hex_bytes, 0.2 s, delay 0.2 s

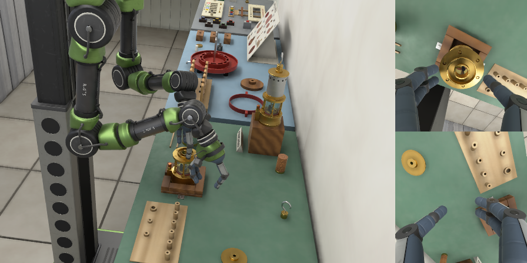R 99 880 1092, 0 100 0, -89 0 45, 49, tips 0 -34 145, 12 32 147, -12 32 147. L 25 891 1287, 1 100 0, 25 0 -97, 78, tips 0 48 145, 12 -47 147, -12 -47 147. Base. Camera 1901, 4 54 84, 100 -8 0

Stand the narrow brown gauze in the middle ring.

8008008008008008008BA8007B482780084C81980084381B8008008008008008005F9800800800800800800800800800800800800
